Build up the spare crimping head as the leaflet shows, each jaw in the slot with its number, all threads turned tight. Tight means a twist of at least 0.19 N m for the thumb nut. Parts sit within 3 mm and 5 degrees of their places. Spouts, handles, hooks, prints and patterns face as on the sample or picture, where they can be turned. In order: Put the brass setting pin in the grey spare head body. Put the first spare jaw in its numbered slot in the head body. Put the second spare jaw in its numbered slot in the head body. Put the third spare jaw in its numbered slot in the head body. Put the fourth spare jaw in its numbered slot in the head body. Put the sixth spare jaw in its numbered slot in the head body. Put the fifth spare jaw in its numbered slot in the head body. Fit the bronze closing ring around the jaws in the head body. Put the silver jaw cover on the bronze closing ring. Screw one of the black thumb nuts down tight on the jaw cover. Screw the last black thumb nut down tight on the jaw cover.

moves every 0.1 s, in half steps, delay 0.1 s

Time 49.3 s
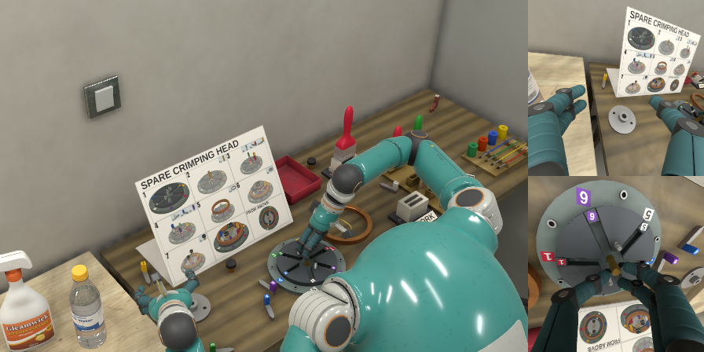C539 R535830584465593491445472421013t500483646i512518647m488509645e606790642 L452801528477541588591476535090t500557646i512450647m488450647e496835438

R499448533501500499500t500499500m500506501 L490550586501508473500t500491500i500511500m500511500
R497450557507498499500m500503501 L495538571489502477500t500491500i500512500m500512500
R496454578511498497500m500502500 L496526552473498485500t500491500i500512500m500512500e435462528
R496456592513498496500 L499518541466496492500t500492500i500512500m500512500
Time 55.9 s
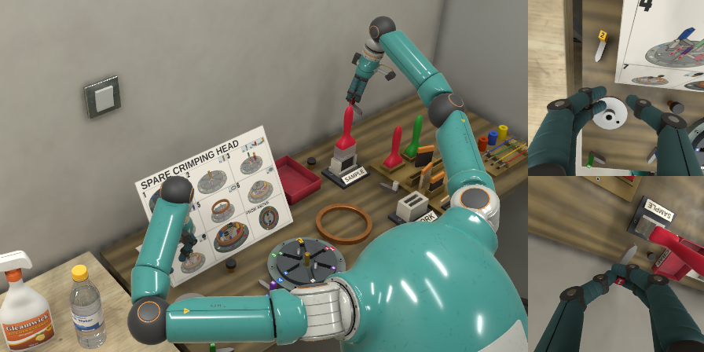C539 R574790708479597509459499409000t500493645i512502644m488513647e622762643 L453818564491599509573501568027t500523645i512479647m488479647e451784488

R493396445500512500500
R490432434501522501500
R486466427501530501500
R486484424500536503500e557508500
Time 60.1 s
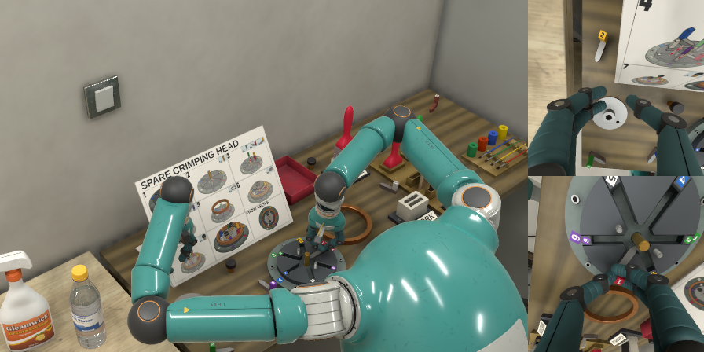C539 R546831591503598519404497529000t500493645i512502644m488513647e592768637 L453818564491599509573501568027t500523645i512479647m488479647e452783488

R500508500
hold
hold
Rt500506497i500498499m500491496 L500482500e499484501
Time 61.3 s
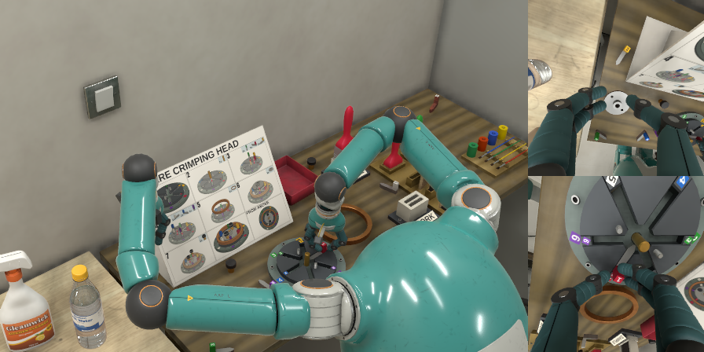C539 R547831590503598519404498529020t500481646i512513645m488522647e592768637 L439800557503600507558492581027t500523645i512479647m488479647e452770486

R506458503499478499500i500506501e514474503 L439488499494472480500e500486534
R511466503496462496500 L451508513491472480500e502494549
R514474503494446494500 L458522526491472480500
R516480504493434496500 L466534540491472480500
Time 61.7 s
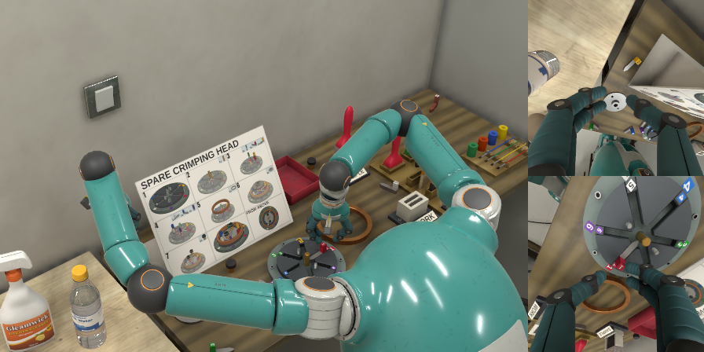C539 R548824591502598518401499513026t500478646i512521646m488522647e595764637 L428798557517598505541488590027t500523645i512479647m488479647e452767493

R518486501493428496500 L475548548489472480500e512498582
R520486503496422496500 L485552552489472483500
R521488504496420496500 L492552551490474484500
R520490503497422497500 L514562548493484490500
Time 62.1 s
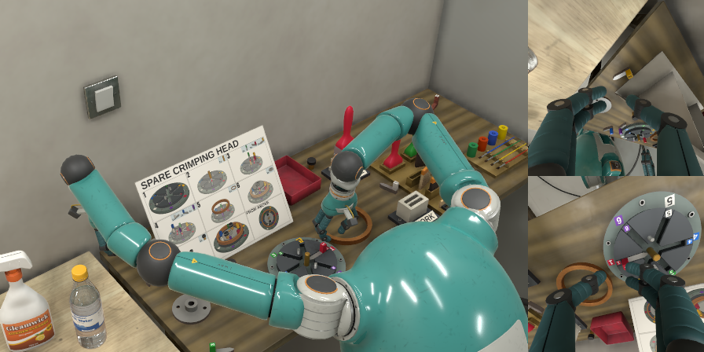C539 R552820591496599513408502460027t500478646i512521646m488521647e602764640 L423808567532595504519490598027t500523645i512479647m488479647e454768512

R520494503497424500500 L531566542
R517496500500432500500 L534564528
R513496501500444500500 L527554518
R508500503500458500500 L514542508
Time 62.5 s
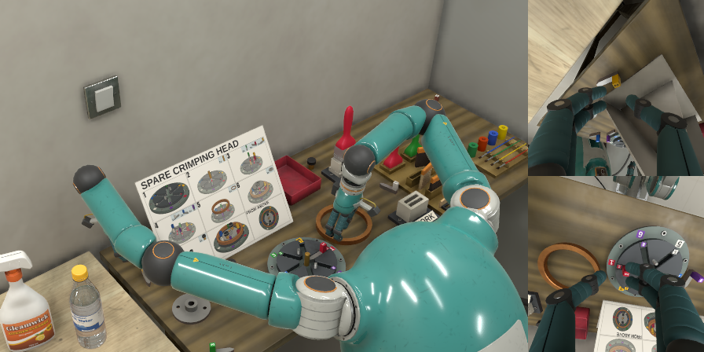C539 R556818592491599507448501415027t500478646i512521646m488521647e611766643 L428823576536593503512493599027t500523645i512479647m488479647e455775519

R507502501500472500500 L506530503
R506504500500486500500 L500516500
R503502500500494500500
hold
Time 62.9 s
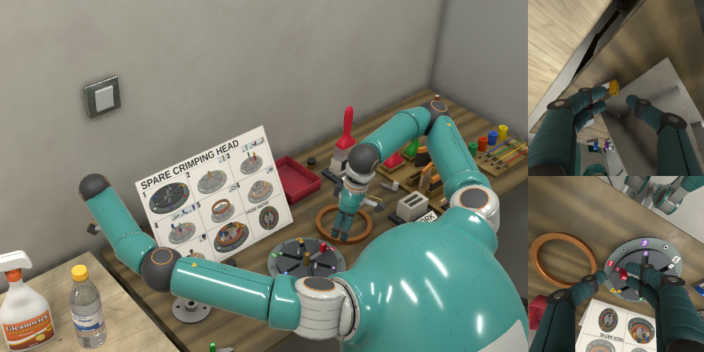C539 R557818592489599505464501407027t500478646i512521646m488521647e614768643 L429828577536593503512492599027t500523645i512479647m488479647e455779517

L500500500
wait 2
L500512500t500495500i500505500m500505500
L500524500
L500528500t500495500i500505500m500505500
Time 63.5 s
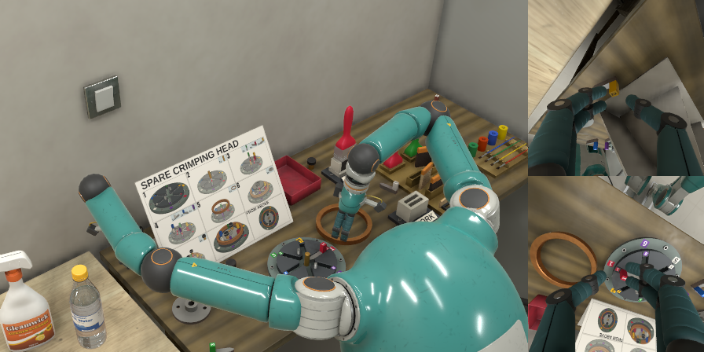C539 R558818592489599505465501406027t500478646i512521646m488521647e614768644 L429829577536593503512492599025t500522645i512480647m488480647e455779517

L500524500t500495500i500505500m500505500
L500518500t500495500i500505500m500505500
L500510500t500495500i500505500m500505500
Lt500495500i500505500m500505500
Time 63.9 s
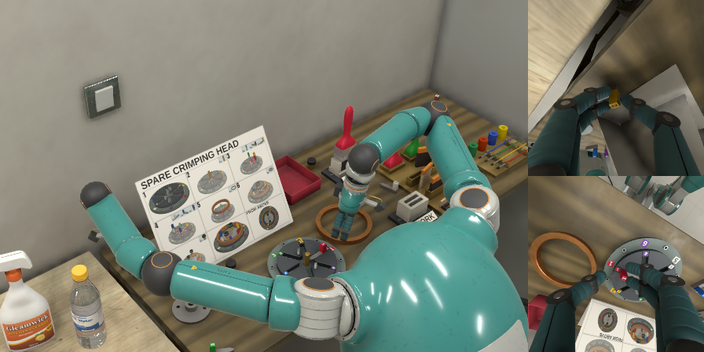C539 R557818592489599505465501406027t500478646i512521646m488521647e614768644 L429834577536593503512492599012t500515645i512486647m488486647e455782517

Lt500501500i500505500m500501500
Lt500501500i500505500
Li500505500
Lt500495499i500502499m500504499
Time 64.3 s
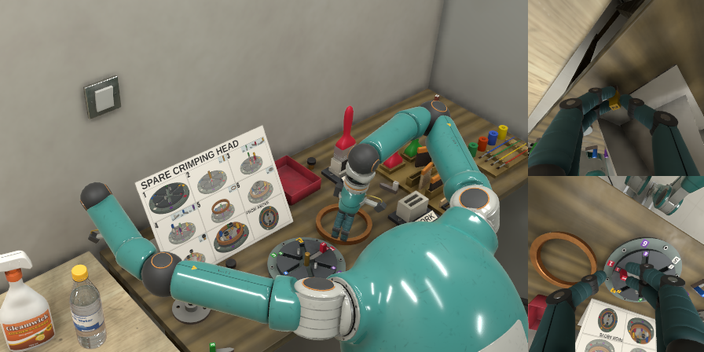C539 R557818592489599505465501406027t500478646i512521646m488521647e614768643 L429835577536593503512492599007t500514646i512492647m488488647e455782517

Lt500490496i500504497m500508497
Lt500486494i500507496m500511496
Lm500512495
Lm500513495
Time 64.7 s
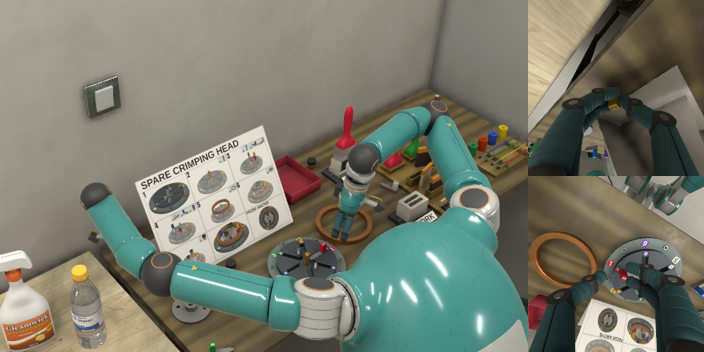C539 R557818592489599505465501406027t500478646i512521646m488521647e614768643 L429835577536593503512492599001t500511645i512497644m488488647e455782517

hold
L500498500i500501499m500514494
L499488499i500501500
L497474494
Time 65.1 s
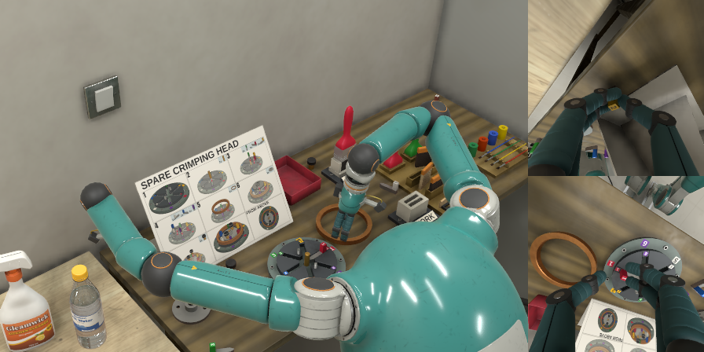C539 R557818592489599505465501406027t500478646i512521646m488521647e614768644 L429835577536593503512492599000t500510645i512499643m488488647e455782517

L497466483
L500464469
L507466450499502499500
L515470436499504499500
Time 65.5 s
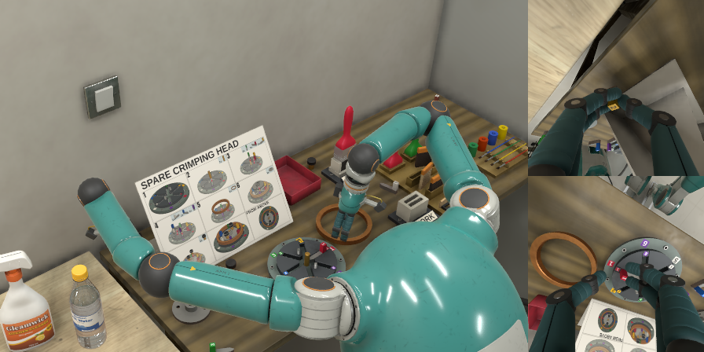C539 R557818592489599505465501406027t500478646i512521646m488521647e614768644 L429829575535593503512492599000t500510645i512499644m488488647e453779513

L532474431499506499500
L552476431500506497500
L575476445501506499500
L593476463500506500500
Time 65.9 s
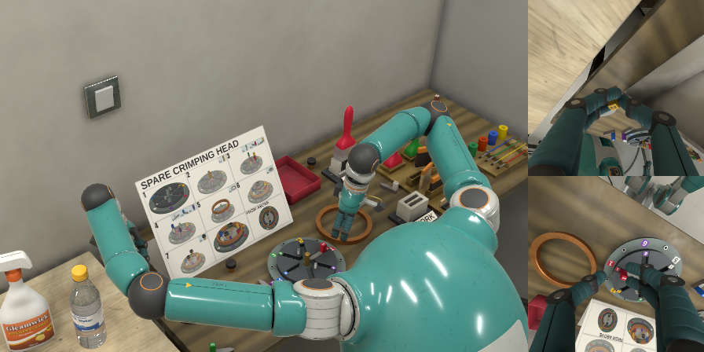C539 R557818592489599505465501406027t500478646i512521646m488521647e614768644 L436822559536593501516493598000t500510645i512499644m488488647e451775494

L603480484499508499500e507476459
L606482501499508499500e504482482
L608484511499506499500e501490499
L605486517499506499500e499498513
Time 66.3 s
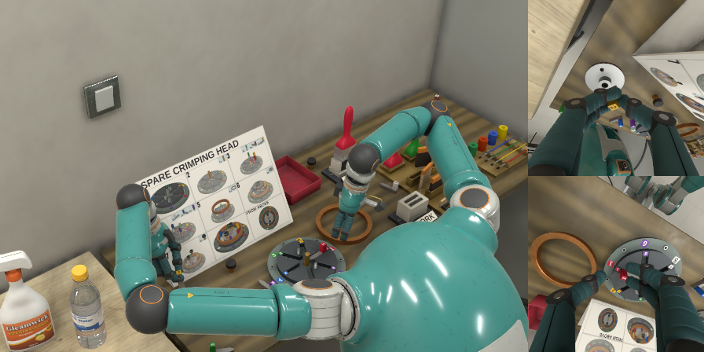C539 R557818592489599505465501406027t500478646i512521646m488521647e614768643 L458818555535594499521493597000t500510645i512499644m488488647e453770483

L605488528500506497500e497504531
L599492536499506499500e495508551
L598496546499506499500e496514566
Re503492500 L592498552500506500500e502510581
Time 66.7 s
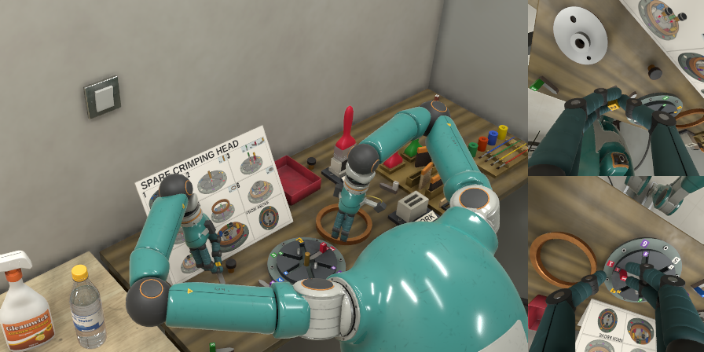C539 R557818592490599505465501406027t500478646i512521646m488521647e614768643 L481816561535594497525494597000t500510645i512499644m488488647e452770489

L589500558500508500500
L586500563500508500500
L582506568499506499500
L582506570500506500500
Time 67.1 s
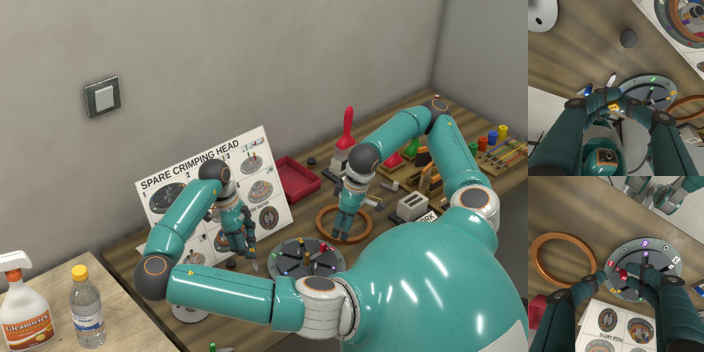C539 R557818592489599505465501406027t500478646i512521646m488521647e614767643 L500815573534594494531495595000t500510645i512499644m488488647e453773509

L579506570500506500500
L579506570500506500500
L577508568500506500500
L571510562501506499500t500490496i500499500m500515494e547500575
